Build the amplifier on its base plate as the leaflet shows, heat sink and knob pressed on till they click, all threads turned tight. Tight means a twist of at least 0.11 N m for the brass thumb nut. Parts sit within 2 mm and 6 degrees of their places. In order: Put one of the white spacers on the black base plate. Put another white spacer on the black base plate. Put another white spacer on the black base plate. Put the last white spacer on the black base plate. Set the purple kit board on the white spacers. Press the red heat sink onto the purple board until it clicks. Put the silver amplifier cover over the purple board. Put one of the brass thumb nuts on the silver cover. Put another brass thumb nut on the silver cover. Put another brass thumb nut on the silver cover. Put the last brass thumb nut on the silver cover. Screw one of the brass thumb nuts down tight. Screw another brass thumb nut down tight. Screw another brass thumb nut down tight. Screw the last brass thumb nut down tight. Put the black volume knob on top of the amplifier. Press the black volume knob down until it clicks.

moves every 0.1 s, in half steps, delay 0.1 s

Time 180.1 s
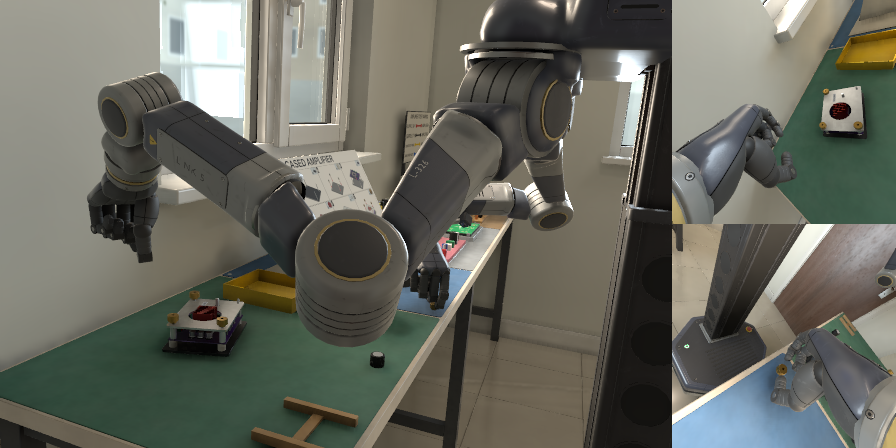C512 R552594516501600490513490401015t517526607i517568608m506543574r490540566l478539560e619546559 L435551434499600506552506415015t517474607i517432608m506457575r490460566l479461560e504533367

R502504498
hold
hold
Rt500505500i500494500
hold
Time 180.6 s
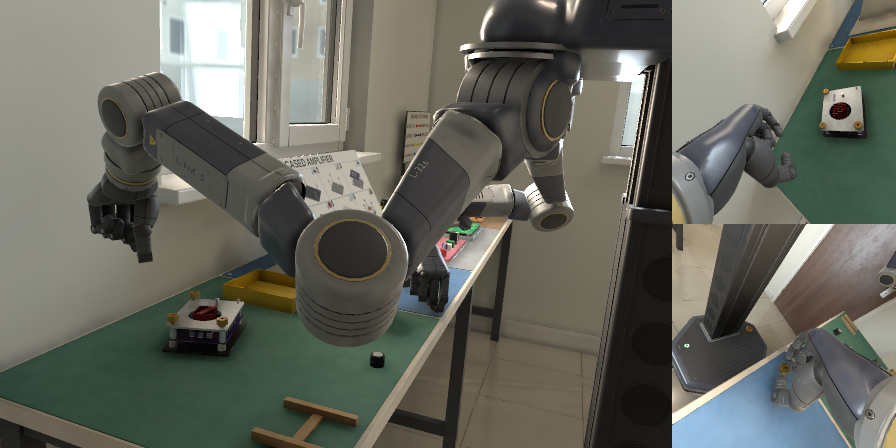C512 R552595516501600491513490401014t517526606i517568608m506543574r490540566l478539560e619546558 L435551434499600506552506415015t517474607i517432608m506457575r490460566l479461560e504533367

Ri501494500
Ri501494499
Rt500501500i501494499
Rt500502500i500495500
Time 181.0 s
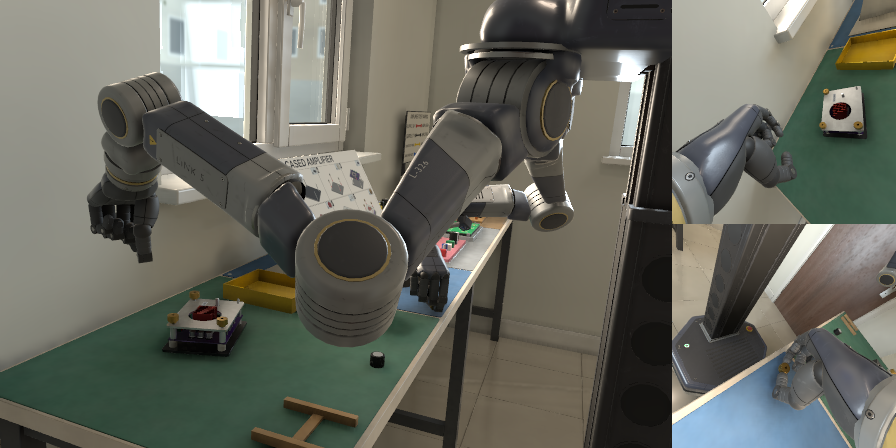C512 R552595516501600490513490401005t517531606i518559608m506543574r490540566l478539560e619546558 L435551434499600506552506415015t517474607i517432608m506457575r490460566l479461560e504533367

Rt500499499i500499499
Rt501502498i501498498m500500499r500500499l501500499
Rt501505498i501495497m500500497r500500497l501500497
hold
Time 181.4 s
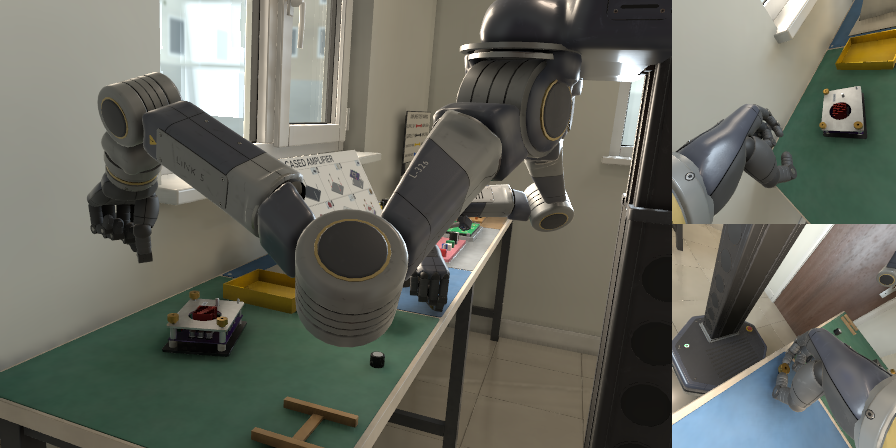C512 R552595516501600490513490401004t518532606i519558607m506543573r490540565l479539558e619546558 L435551434499600506552506415015t517474607i517432608m506457575r490460566l479461560e504533367

Rt500505498i501494497m500500497r500500497l501500497
Rt500505498i501493497m500500497r500500497
Rm500500497r500500497l500500498
Rm500500497r500500497l500500498
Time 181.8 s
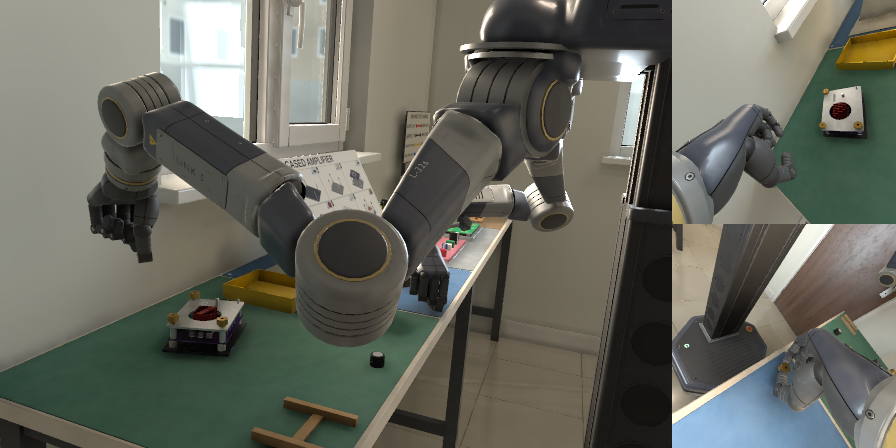C512 R552595516501600490513490401003t518533606i518558608m506543569r490540561l479539555e619546558 L435551434499600506552506415015t517474607i517432608m506457575r490460566l479461560e504533367

hold
R500488500m500500497r500501497l500501498
R500468500500502500500
R493448494500508500500
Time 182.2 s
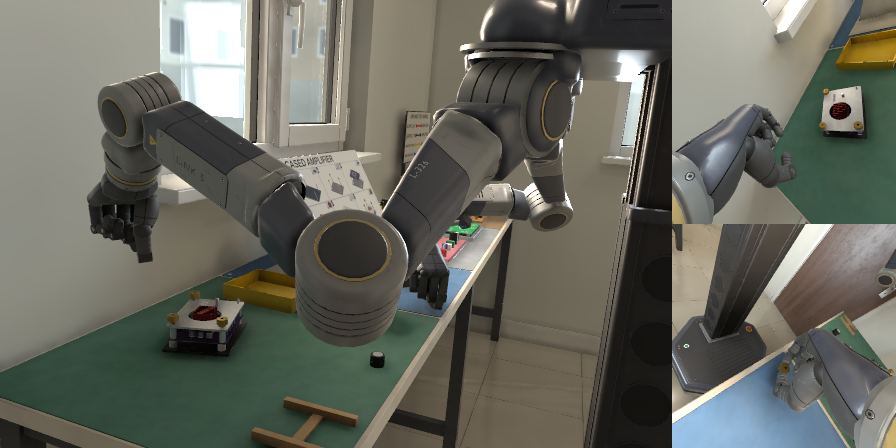C512 R552592516501600490512490401003t518533606i518558608m506543565r490541558l479540553e619545559 L435551434499600506552506415015t517474607i517432608m506457575r490460566l479461560e504533367

R479430485500520500500m500501498r499501499l500501498
R466428479500528500500
R458440475500532500500
R455452472500536500500m500501499r500502499l500501500
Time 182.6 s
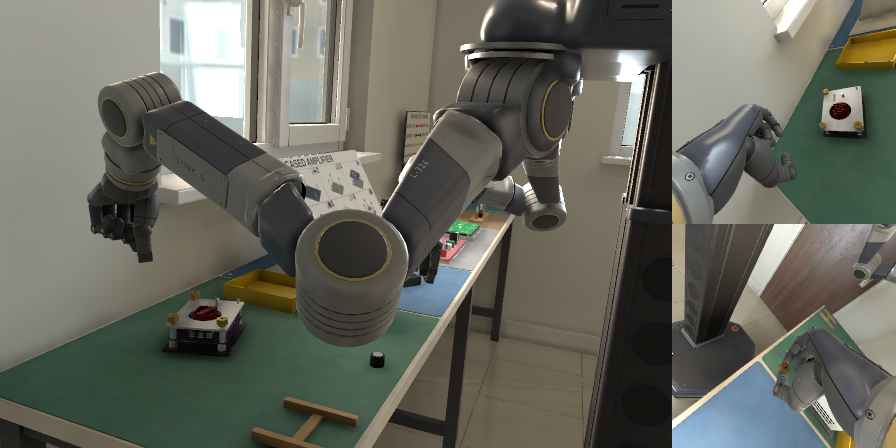C512 R544577512499600491493491401003t518533606i518558608m506544563r490541557l478541551e615547560 L435551434499600506552506415015t517474607i517432608m506457575r490460566l479461560e504533367

R453458472500538500500
R451462469500536500500
R450466467500536502500
R446468466500536502500
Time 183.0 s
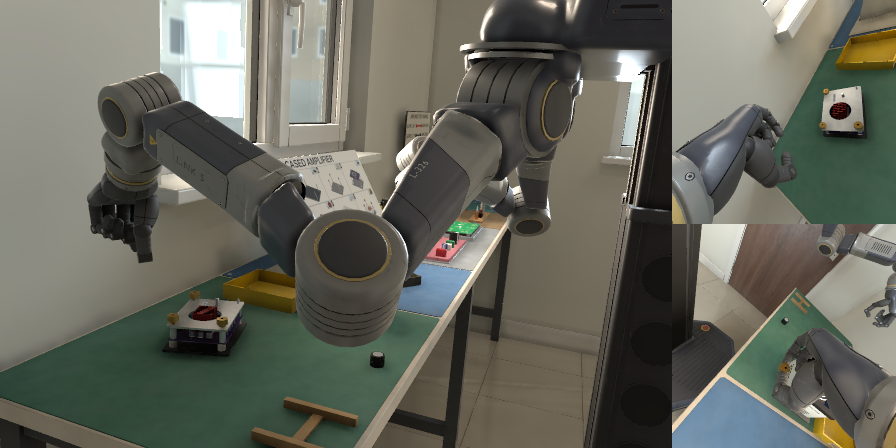C512 R534569506497600491469491405004t518533606i518558608m506545563r490543556l478542551e609549559 L435551434499600506552506415015t517474607i517432608m506457575r490460566l479461560e504533367

R444468464500536500500
R441468461500536500500
R435470458500538502500
R431476457500538502500
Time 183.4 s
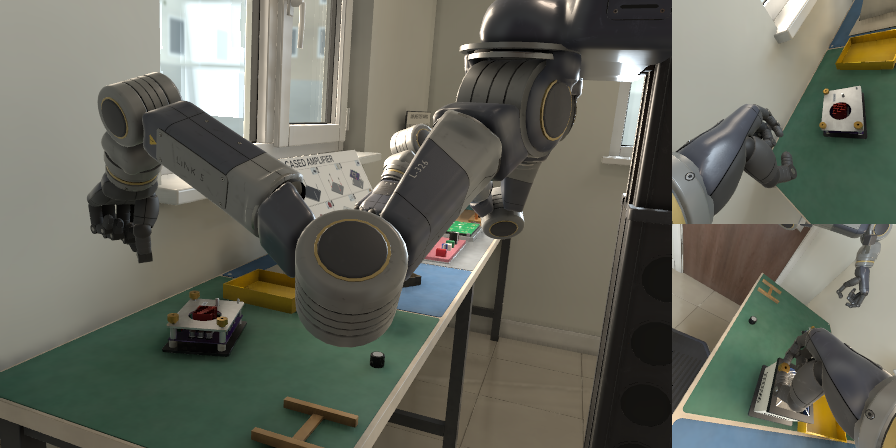C512 R519562496494600493441491420004t518533606i518558608m506545563r490543556l478542551e589552560 L435551434499600506552505415015t517474607i517432608m506457575r490460566l479461560e504533367

R429480459500536502500
R428488465500536500500
R429496469500536500500
R430502473500536502500
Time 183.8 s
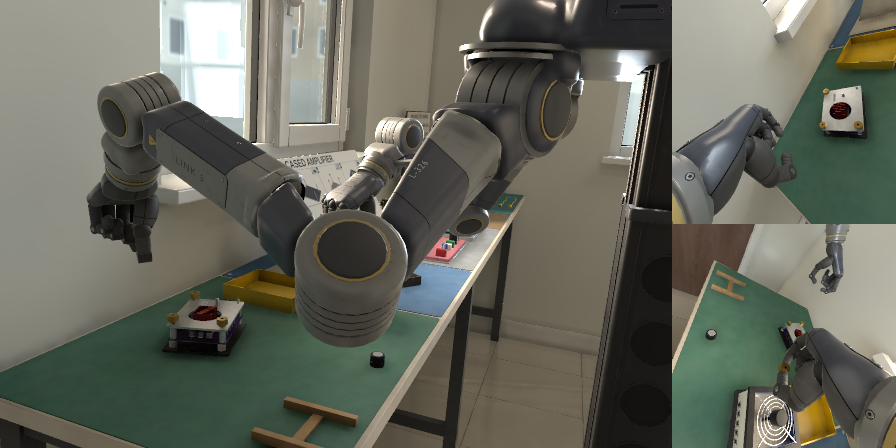C512 R502559487493600494421491439004t518533606i518558608m506545563r490543556l478542551e569550557 L435551434499600506552505415015t517474607i517432608m506457575r490460566l479461560e504533367

R431508480500538502500
R431514486500538500500
R435520491502536500500e452492476
R436524495502536502500e458492475
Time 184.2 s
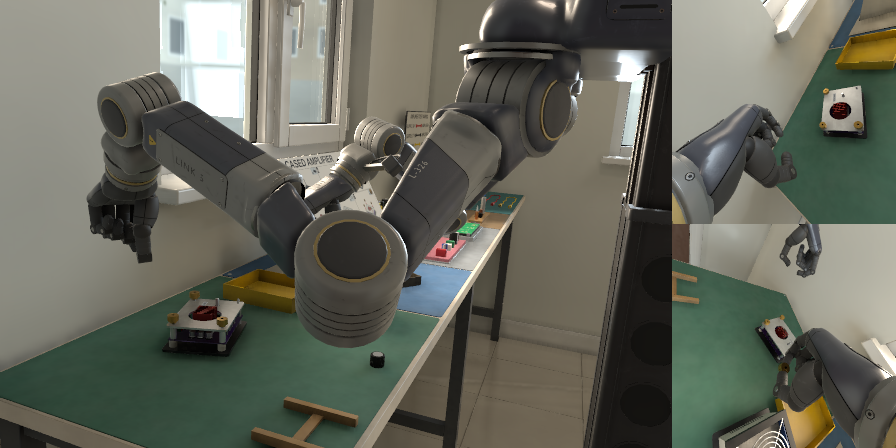C512 R487561483492600496407491463004t518533606i518558608m506545563r490543556l478542551e557549550 L435551434499600506552506415015t517474607i517432608m506457575r490460566l479461560e504533367

R437526497502538502500
R437528499500538500500
R438530502500536500500
R442532504502534500500
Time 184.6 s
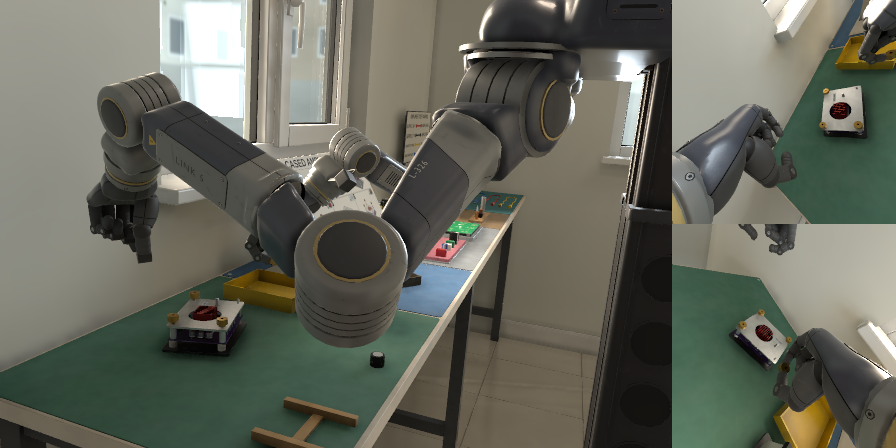C512 R472567481491600499401491490004t518533606i518558608m506545563r490543556l478542551e548548543 L435551434499600506552506415015t517474607i517432608m506457575r490460566l479461560e504533367

R446536505502534500500
R456534503500528502500
R471528504500518502500
R485520503500510500500
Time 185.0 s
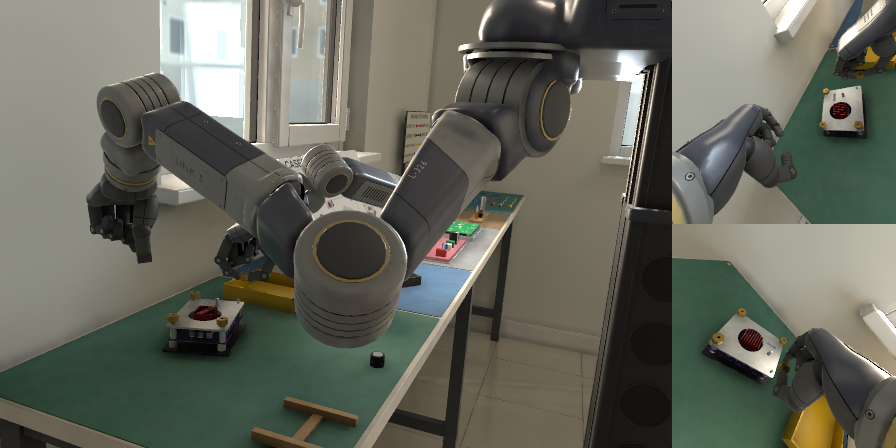C512 R462574482491600501401491510004t518533606i518558608m506545563r490543556l478542551e544547537 L435551434499600506552506415015t517474607i517432608m506457575r490460566l479461560e504533367

R495508503
hold
hold
hold
hold
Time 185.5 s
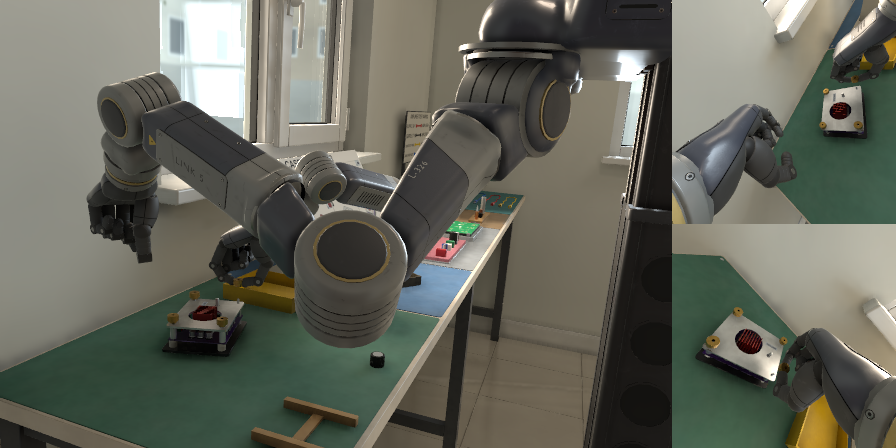C512 R461576482491600501401491512004t518533606i518558608m506545563r490543556l478542551e543547536 L435551434499600506552506415015t517474607i517432608m506457575r490460566l479461560e504533367

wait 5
R502508500502502498500e494494501
R502516502503502495500t499505497i502492496
R502520502
R504520501
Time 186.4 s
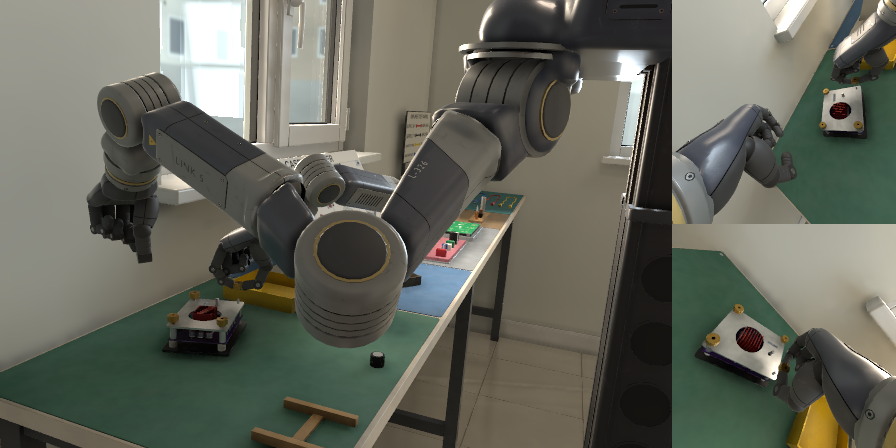C512 R461578482493600503401493513003t517533606i519558608m506545563r490543556l478542551e542547535 L435551434499600506552506415015t517474607i517432608m506457575r490460566l479461560e504533367

R504516501
R502510500
R502510500
R502510500
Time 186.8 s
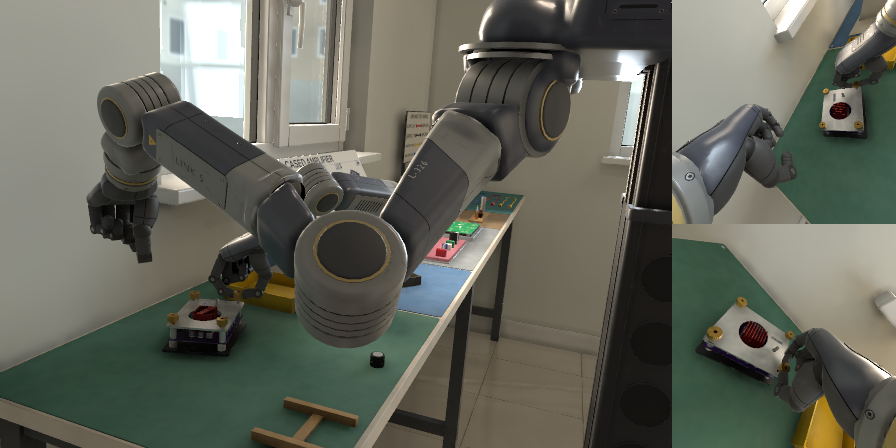C512 R461582482494600503401493513003t517533606i519558608m506545563r490543556l478542551e543548535 L435551434499600506552506415015t517474607i517432608m506457575r490460566l479461560e504533367

R502506502
hold
hold
Rt500502499i500496498 Lt501495500i501505500
Rt500499500i500499500
